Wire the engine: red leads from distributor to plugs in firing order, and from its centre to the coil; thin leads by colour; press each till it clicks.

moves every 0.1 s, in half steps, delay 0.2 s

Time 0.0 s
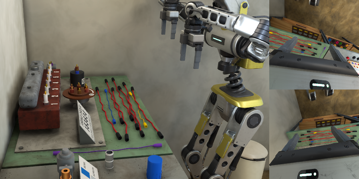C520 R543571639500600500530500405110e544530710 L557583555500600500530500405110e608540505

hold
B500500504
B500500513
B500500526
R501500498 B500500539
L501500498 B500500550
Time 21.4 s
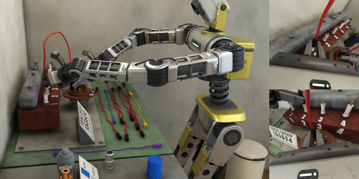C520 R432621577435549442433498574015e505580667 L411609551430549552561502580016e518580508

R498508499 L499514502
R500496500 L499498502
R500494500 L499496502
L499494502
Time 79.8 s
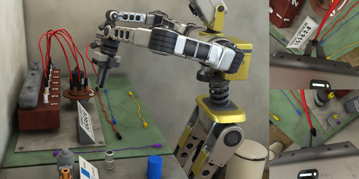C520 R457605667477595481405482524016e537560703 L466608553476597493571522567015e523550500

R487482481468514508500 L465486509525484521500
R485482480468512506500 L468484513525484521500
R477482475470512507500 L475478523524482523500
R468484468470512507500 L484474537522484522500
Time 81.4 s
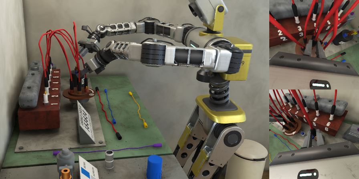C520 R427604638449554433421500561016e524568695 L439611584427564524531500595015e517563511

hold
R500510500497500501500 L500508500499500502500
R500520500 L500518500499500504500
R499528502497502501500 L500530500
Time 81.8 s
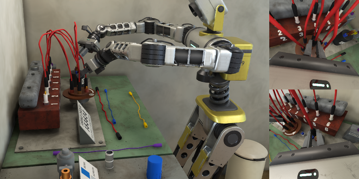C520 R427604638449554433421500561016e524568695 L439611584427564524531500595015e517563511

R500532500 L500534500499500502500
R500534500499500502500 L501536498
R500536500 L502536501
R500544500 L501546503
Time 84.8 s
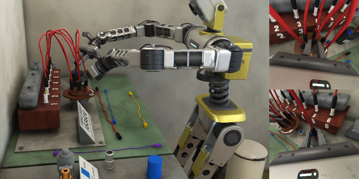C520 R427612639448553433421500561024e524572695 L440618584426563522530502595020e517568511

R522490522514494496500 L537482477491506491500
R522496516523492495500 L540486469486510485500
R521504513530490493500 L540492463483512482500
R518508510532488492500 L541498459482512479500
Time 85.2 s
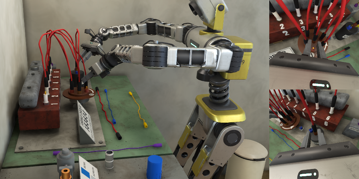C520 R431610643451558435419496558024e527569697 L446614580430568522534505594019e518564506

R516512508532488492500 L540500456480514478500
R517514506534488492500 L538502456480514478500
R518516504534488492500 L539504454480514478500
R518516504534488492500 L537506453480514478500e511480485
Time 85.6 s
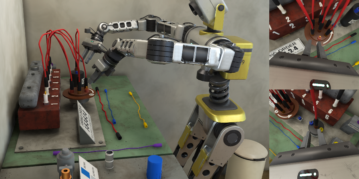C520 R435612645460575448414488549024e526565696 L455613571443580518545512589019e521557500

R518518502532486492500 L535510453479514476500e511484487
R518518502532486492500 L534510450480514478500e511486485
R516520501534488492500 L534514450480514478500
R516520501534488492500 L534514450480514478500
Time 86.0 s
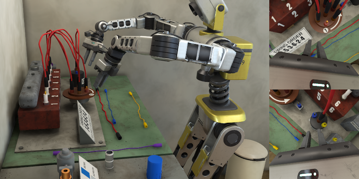C520 R439615646469588465409482536024e523561694 L463615561459591510556517581019e524553496

R517522499532488492500 L532516449480514478500
R515524499532488492500e480480472 L530518449480514478500
R515524501534488492500 L530522449478514478500
R515524499534488492500 L530522449478514478500
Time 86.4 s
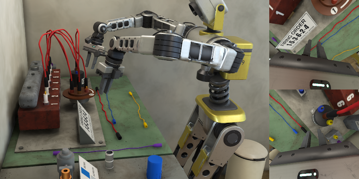C520 R443620646476596486405480523024e519558689 L471618550474597499568519571019e526552493

R517526499534488492500 L527524450480514478500
R515526499532488492500 L527526452480514478500
R515526499532488492500 L527526452480514478500
R515528499534488492500 L526528454480514478500
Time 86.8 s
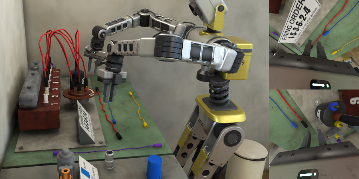C520 R446625646482598509402481508024e514555682 L477623539490598486578517560019e527553491

R513528498534488494500 L525530456479514480500
R511528499532488494500 L523532457479514480500
R513528500532488492500e476514458 L522534461480514478500
R513530500534488492500e476524458 L521534463480514478500
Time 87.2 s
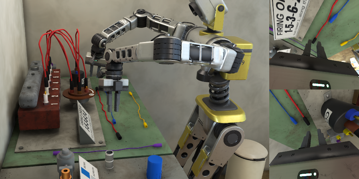C520 R449631645485594532401486495024e509554674 L483629528503596471586512549019e526555492

R511530499532488492500e477528456 L520534465479514480500
R509528499530488493500e481532462 L519534468481514481500
R508524501527490494500e488532473 L517530474485512482500
R506518500520492496500 L511522480487508487500
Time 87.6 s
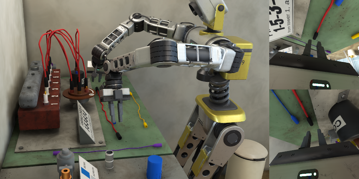C520 R452638645487584553402495484024e504559664 L487637520513589456592505538019e524558494

R504510499511496497500 L506514489492504493500
hold
L501500498
hold
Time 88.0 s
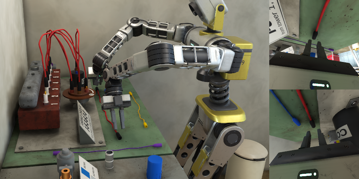C520 R453641645486577563402500479024e502564659 L489641517518584449594500533019e522562497

L500500500
R500504500500498500500 L500504500500500500504
R500512500 L500512500
R500522500500498500500 L500522500500502500500
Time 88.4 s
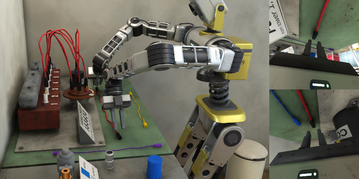C520 R453641645486577563402500479024e502564659 L489641517518584449594500533019e522562497

R500530500500498500500 L500530500
R500532500 L500532500
R500526500 L501524498
R500514500 L501516498
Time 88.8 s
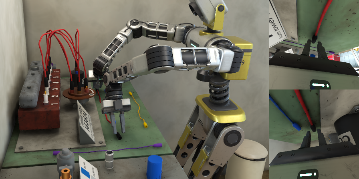C520 R453646646485577562403500477024e501566658 L489646517518584448595500532023e521564498

R502506501
hold
hold
R499500502500498500477 L499500502500500500477
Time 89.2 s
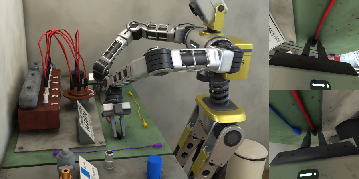C520 R453649645485577562403500477024e501568657 L489649516518584448595500532023e521566498

hold
R500500500500500500500 L500500500
hold
hold
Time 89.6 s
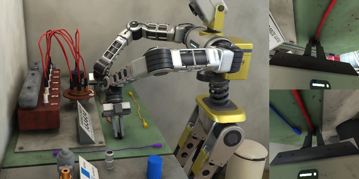C520 R453649646485577562403500476016e501568658 L489649516518584448595500532016e521566498

hold
R499490497 L499490502
R499476496 L499476504
R502458494495504503500 L496458505503498503500
R503444492490508505500 L492442504508496507500
R501432490482514509500 L490430505514496509500e520452473
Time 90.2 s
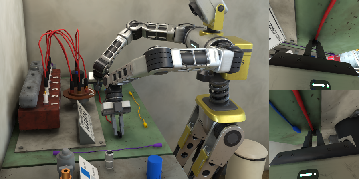C520 R453647645485577562403500476016e501567658 L489647517518584448595500532016e521565498

R502428488477518511500 L486424504517494512500
R501430485475518513500 L478424501521492513500
R500436481473518512500 L471426499523492514500
R499444478472520514500 L463432496522492516500
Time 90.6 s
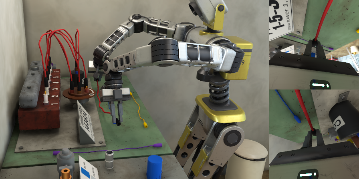C520 R453633643485583554401491486016e504559665 L487632518513589457593503535016e525556493

R499450477474520515500 L458438494521492518500
R501458473475520513500 L449446494523492518500
R499462470473520512500 L446452492524492516500
R500468468472520514500 L442460491524492516500
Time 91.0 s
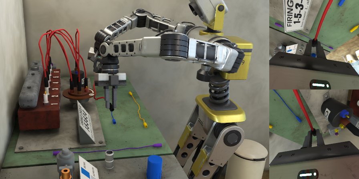C520 R453620639483591538402480503016e508553671 L479617517504596473590508542016e531550486

R500472468472520514500 L438464490523492518500
R501476466472520514500 L436468489523492518500
R499480466472520514500 L434474489524492516500
R499482464472518514500 L432478488524492516500
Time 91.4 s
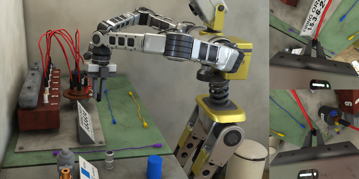C520 R453613632478595522407473523016e510552675 L467608515492599491586511549016e533550483

R499484464472518514500e509496511 L432480490523490518500
R501486465474520515500 L434482490523490518500
R501488465474520515500 L435482491523492518500
R501490465472520514500 L440484491523492518500
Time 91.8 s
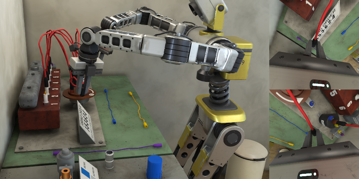C520 R453608624470595506415470543016e513551679 L452603513480598508581512557016e531553485

R501490465473518512500 L441484493523492518500
R501488466472518514500 L446484492524492516500
R503488467472520514500 L451484496524492516500
R506486462472520514500 L456484500523490518500
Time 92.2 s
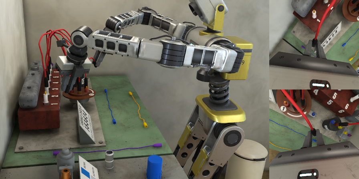C520 R454606616460591492425472561016e514552681 L438599511466591524576511564016e528557488

R507484454472520514500 L458488505523490520500
R509490440474520515500 L461498515525492521500
R508500425474518515500 L465508524525492521500
R498514417472518514500e468512456 L468514538525490519500
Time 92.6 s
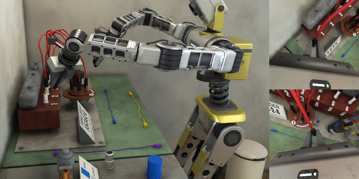C520 R455603608448583481439480576016e515554683 L428596511453580536570509571016e526560490

R489528418473520512500e465518448 L472518552525490519500
R475536429475520513500 L471520562522492516500
R467540441477516513500 L471516562520494511500
R468532462482512509500 L476510553515496507500
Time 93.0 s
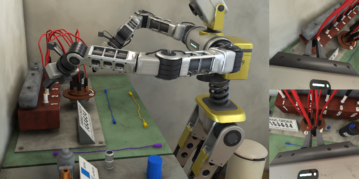C520 R455605591437573474452490587015e509557674 L421598519439564546564505577016e526568488

R475520479487508506500 L484504535507498504500
R487508489492506504500 L492500516503500503500
hold
hold
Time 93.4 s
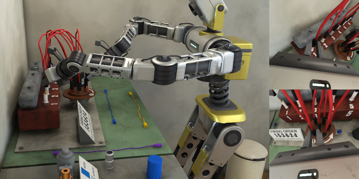C520 R448612581429565471461499592015e504564666 L416601530434555551561500579016e524572493

hold
hold
hold
hold
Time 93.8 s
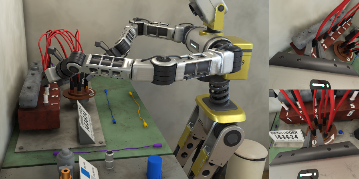C520 R448613581429564471462500593015e504565666 L416601530434555551561500579016e524573493

hold
R500510500 L500508500501500503500
R500520500499500502500 L501520498502500507500e506510489
R500530500 L499528497502500507500
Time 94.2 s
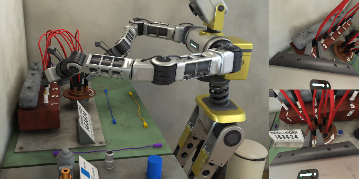C520 R448613581429564471462500593015e504565666 L416601530434554551561500579016e524573493

R500534500499500502500 L501532498500500506500
R500536500 L499536502
R500536500e500516500 L500536500
R500542500e498516493 L502546501
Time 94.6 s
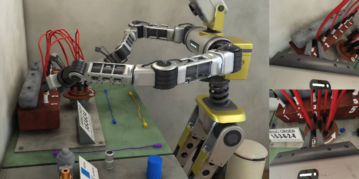C520 R448619581428563471462500593015e504569666 L416607530431550552561503579016e525576491

R500554500e498520493 L501556503
R499560502 L501564503
R499562502 L501564503
hold
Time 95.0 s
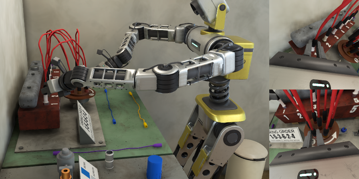C520 R448621581425558469462500593015e504571665 L416609530428546552560504580016e525579492

hold
hold
hold
R499540502 L501548503
R499524502 L501532503
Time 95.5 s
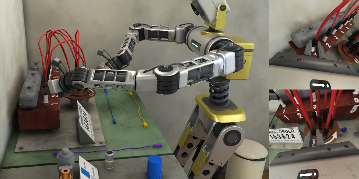C520 R448621581424557469462500593015e504573665 L416609530427545552560504580016e525581492

R499510502 L501514503
R500496500 L502500501
R500494500 L502496501
hold
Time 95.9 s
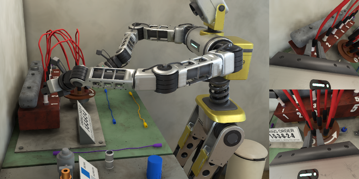C520 R448622581427561470462500593015e504571666 L415609530430548552561503579016e525579491

hold
hold
R502498501500500500500
hold
hold
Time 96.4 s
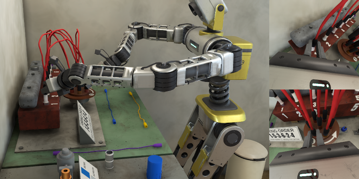C520 R448622581429563471462500593015e503570665 L415609530431551552561503579016e525577492

hold
R502498501499500502510 L502496501502500501510
R502498501499500502504 L502496501502500501504
R502502501500500500500
hold
R504500501 L503502497
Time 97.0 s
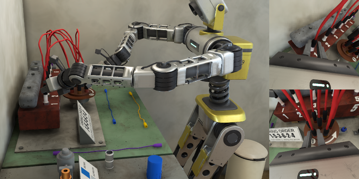C520 R448621581428563470462500593019e503570665 L416608530431550552561502579020e525577492

R511490506 L511494493
R518482510502498501500 L522488486498504499500
R527478515507494498500 L539486477496510501500
R530480518510490495500 L553486473493518502500
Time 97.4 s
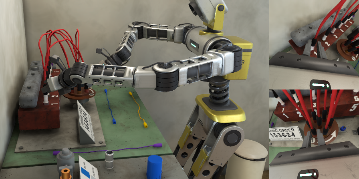C520 R449620581428563470462500593019e504570666 L417607529431551552561502579020e526577490

R529486520515486492500 L562490472491528501500
R527492520518482489500 L565496475491534501500
R525496521521480488500 L566500478491536501500
R522498522521480488500 L568502479489538501500
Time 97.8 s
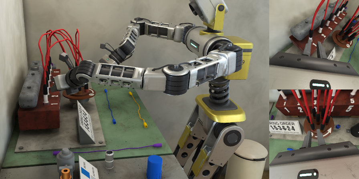C520 R456616586434569470454493589019e506565671 L429605523440553560573507568020e533576481

R521498524521480488500 L568506479489538501500
R523500525523480489500 L568508480489536503500
R523502525523482489500e508474507 L569510483489536503500
R521502526521482488500e508476507 L571510484489538501500
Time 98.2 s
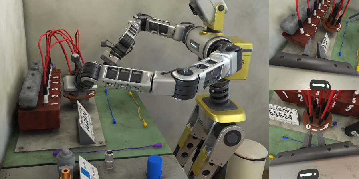C520 R461615591444579473440485579019e508560674 L444605519457558570589513544020e539577474

R520502528521480488500 L571512484489538501500
R520504528520480490500 L568514485489536501500
R521504526520480490500 L570518485489536501500
R521504526523480489500 L570518487489538503500
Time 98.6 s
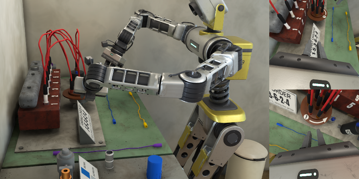C520 R465616596455587479428479566019e510555676 L459608515476563574597517517020e544577470

R518506527523482489500 L568520487487538502500
R518506527521482488500 L568522487487536500500
R518506527521480488500 L567524489489536501500
R518506527520480490500 L566524491489536501500
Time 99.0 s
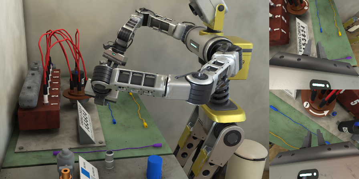C520 R470617602465593488417475551019e511553677 L475612512496570572597519487020e548577467

R518506527520482490500 L567526489489536501500e516496489
R518506527523482489500 L565526490489538503500e518496489
R517508525523480489500 L562526491489538503500e513496492
R517508525521480488500 L562530491489536501500
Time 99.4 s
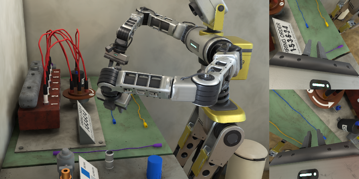C520 R474618608474597498409476534019e511552677 L489617510514575564590518460020e553577464

R517508525521480488500 L560530491489536501500
R515506524520480490500 L560532491487536502500
R515506524520482490500 L556532491489536503500
R515506524523482489500 L556532491489536501500
